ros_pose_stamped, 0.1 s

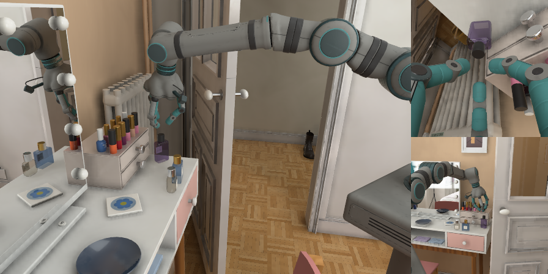R 712 432 162, 32 -4 -95, 43 90 10, 32, tips 0 -26 179, 22 13 179, -22 13 179. Camera -207 897 503, 76 -54 -37, -57 -82 2
pose: {position: {x: 0.7122, y: 0.4323, z: 0.1618}, orientation: {x: 0.225, y: 0.960, z: 0.016, w: 0.164}}
gripper: {position: 0.0320}
thumb: {thumb_x: 0.0000, thumb_y: -0.0259, thumb_z: 0.1790}
index: {index_x: 0.0223, index_y: 0.0127, index_z: 0.1789}
middle: {middle_x: -0.0224, middle_y: 0.0129, middle_z: 0.1787}

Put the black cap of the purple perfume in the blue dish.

pose: {position: {x: 0.7155, y: 0.4301, z: 0.1555}, orientation: {x: 0.225, y: 0.960, z: 0.016, w: 0.163}}
thumb: {thumb_x: 0.0000, thumb_y: -0.0262, thumb_z: 0.1785}
index: {index_x: 0.0222, index_y: 0.0125, index_z: 0.1790}
middle: {middle_x: -0.0223, middle_y: 0.0133, middle_z: 0.1790}
